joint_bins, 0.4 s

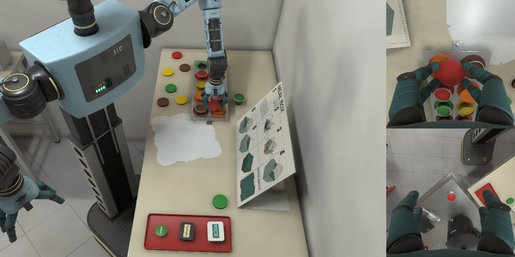R joints 85 114 -72 139 101 -97 -64, 269 -392 373, 0 0 -100, 0 100 0, 112, tips 19 -66 131, 19 66 131, -19 66 131, -19 -66 131. L joints 42 103 -104 123 56 -35 76, 189 429 77, 1 -1 -100, -77 -64 0, 39, tips 19 28 131, 19 -28 131, -19 -30 131, -19 30 131. Torso joints 895. Base. Camera 805 -406 1134, -43 48 -76, 75 66 0

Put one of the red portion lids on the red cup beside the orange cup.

128 128 128 128 128 128 128 255 128 128 128 128 128 128 128 128 128 128 128 128 110 141 128 94 195 162 46 57 128 128 128 128 128 128 128 128 128 128 128 128 128 128 128 128
